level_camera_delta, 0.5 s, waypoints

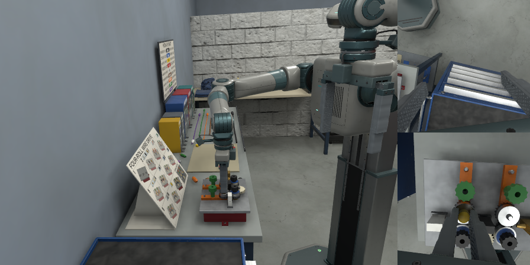R 66 564 974, 0 100 0, 16 0 99, 19. L 315 235 602, 0 100 0, 31 0 -95, 128. Base. Camera 684, -2 33 94, 100 5 0

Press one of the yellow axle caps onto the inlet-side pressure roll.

R500502500500500500481 L500500500500500500500 B500500500
